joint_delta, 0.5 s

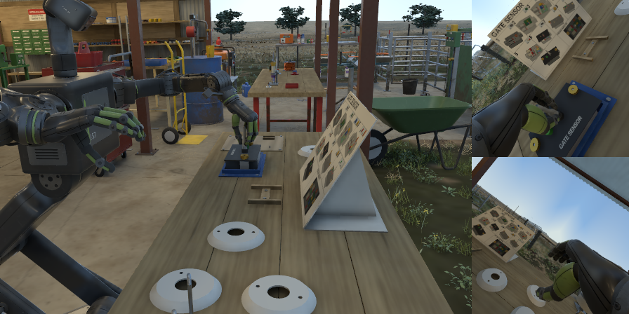R joints 56 140 -68 135 -136 -20 -120, 329 -400 245, 67 19 -71, 69 19 70, 70, tips 15 5 125, 21 89 126, 4 89 125, -12 90 122, -27 91 108. L joints 82 71 -77 113 78 -61 21, 481 275 85, 0 -1 -100, -91 40 0, 5, tips 19 -36 124, 25 -57 125, 5 -54 124, -10 -43 56, -22 -42 51. Torso joints 309. Base. Camera 640 -1142 460, -13 95 -29, 99 12 -3

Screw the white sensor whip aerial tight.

R498501502499500499502499t500500500i500500500m500500500r500500500l500500500 L514500484482547515423498t500501500i500499500m499499500r500500500l500500500 T499 B500500500
